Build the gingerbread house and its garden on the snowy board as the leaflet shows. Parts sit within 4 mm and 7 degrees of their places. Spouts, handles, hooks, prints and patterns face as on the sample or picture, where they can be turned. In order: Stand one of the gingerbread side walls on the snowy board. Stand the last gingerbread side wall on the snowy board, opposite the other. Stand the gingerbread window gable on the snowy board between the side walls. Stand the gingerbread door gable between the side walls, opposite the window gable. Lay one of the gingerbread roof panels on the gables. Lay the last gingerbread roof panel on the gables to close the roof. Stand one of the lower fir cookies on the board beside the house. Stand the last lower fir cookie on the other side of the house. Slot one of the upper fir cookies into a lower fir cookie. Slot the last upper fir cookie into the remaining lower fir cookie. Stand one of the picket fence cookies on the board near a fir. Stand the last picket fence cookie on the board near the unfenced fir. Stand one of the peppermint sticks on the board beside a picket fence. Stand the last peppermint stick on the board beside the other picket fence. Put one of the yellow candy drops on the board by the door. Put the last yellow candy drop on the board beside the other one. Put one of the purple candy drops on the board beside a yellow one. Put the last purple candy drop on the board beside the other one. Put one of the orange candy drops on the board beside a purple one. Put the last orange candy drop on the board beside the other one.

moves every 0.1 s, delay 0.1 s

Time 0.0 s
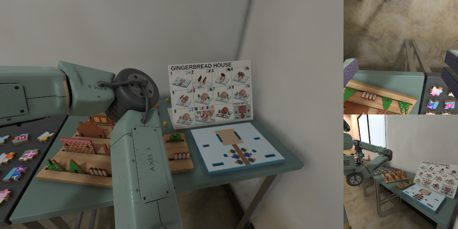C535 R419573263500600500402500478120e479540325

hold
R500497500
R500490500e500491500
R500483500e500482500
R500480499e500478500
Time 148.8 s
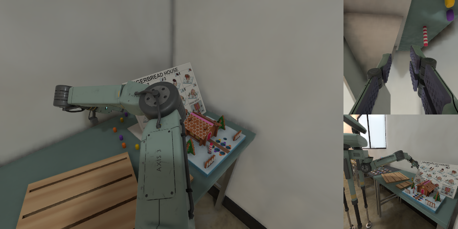C535 R446598408553558562424499565029e495551331

R513505555503495498500
R513506554502495498500
R512508552502495499500
R511511544502497499500
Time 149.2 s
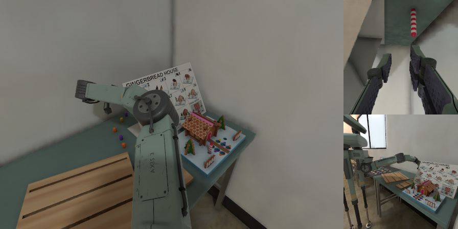C535 R451600431550555567420500560029e490557333

R509514532501498499500
R505513518
R503510507
R502506502
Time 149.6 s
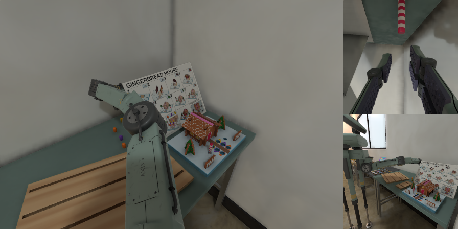C535 R454605445549553569418501557029e483565334

R502502501
hold
hold
hold
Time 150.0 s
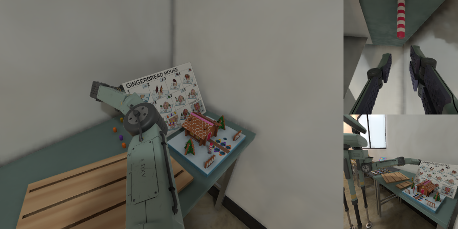C535 R455607445548553570418501557029e483566334

hold
R500505501
R500511501
R500517500
R501521500
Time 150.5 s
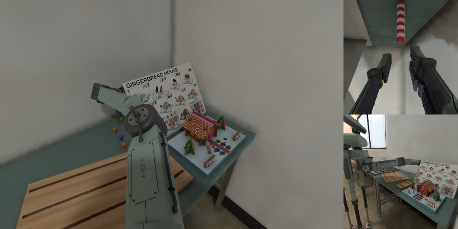C535 R455610446548553570418500557029e483567334

R501523500
R500521500
R499514500
R500508500
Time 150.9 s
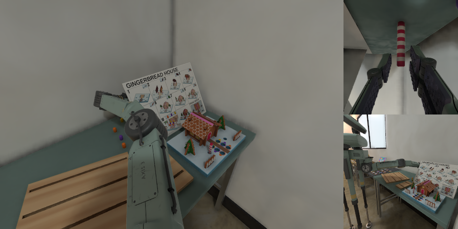C535 R455619446548553570418501557029e483572335

R500503500
hold
hold
hold
R500500500500500500478
